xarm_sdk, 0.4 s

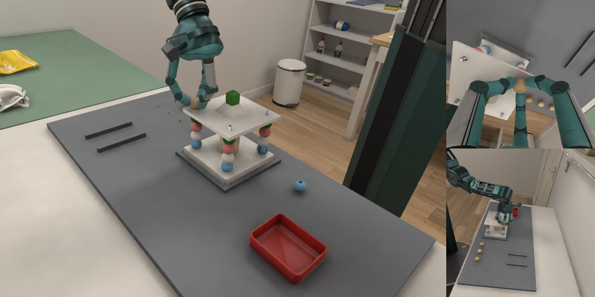R 476 252 157, 0 -1 -100, 61 -79 0, 20, tips 0 -18 151, 16 9 152, -16 9 151. Base. Camera 425 835 429, -1 -83 -56, -100 -2 5
arm.set_servo_cartesian([475.8, 252.5, 156.7, 179.7, 0.4, 37.8])
arm.set_gripper_position(113)
arm.move_thumb(0.0, -18.1, 151.5)
arm.move_index(15.7, 9.1, 151.6)
arm.move_middle(-15.7, 9.1, 151.1)
base.move(0.0, 0.0, 0.0)

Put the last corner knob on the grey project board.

arm.set_servo_cartesian([475.0, 252.1, 159.5, 179.8, 0.4, 51.5])
arm.set_gripper_position(28)
arm.move_thumb(0.0, -8.2, 146.5)
arm.move_index(1.8, 0.1, 143.6)
arm.move_middle(-3.7, 2.1, 145.1)
base.move(0.1, 0.0, 0.0)
